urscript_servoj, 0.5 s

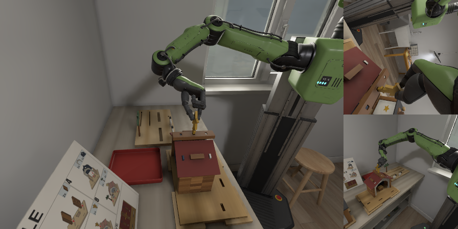R joints -35 112 68 83 8, 463 -455 277, 61 35 -71, -46 89 4, 0, tips 15 36 125, 16 55 126, 6 45 67, -10 42 59. Torso joints 747. Base. Camera 910 -377 536, -82 -30 -50, -36 93 4
servoj([-0.6124, 1.9523, 1.1826, 1.4485, 0.1413])
rq_move(255)
set_thumb([0.015, 0.036, 0.125])
set_index([0.016, 0.055, 0.126])
set_middle([0.006, 0.045, 0.067])
set_ring([-0.010, 0.042, 0.059])
set_torso([0.747])
set_base([0.000, 0.000, 0.0000])

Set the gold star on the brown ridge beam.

servoj([-0.6222, 1.9473, 1.1906, 1.4304, 0.1235])
set_thumb([0.017, 0.042, 0.123])
set_index([0.017, 0.049, 0.124])
set_base([0.000, 0.000, 0.0001])
